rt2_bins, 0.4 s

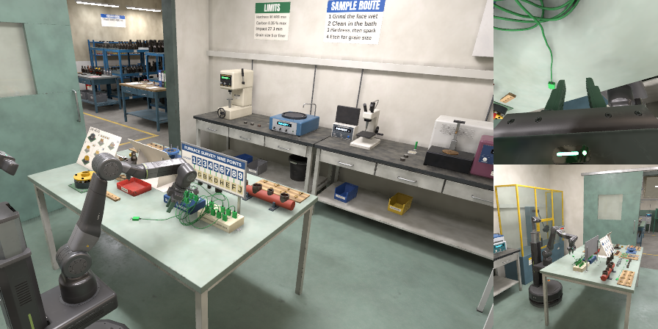R 523 -67 122, -27 37 -89, -56 -81 -17, 34. Base. Camera -378 -1280 948, 73 58 -36, 63 -77 4

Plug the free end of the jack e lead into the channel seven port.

0 108 199 109 155 198 99 176 128 128 128
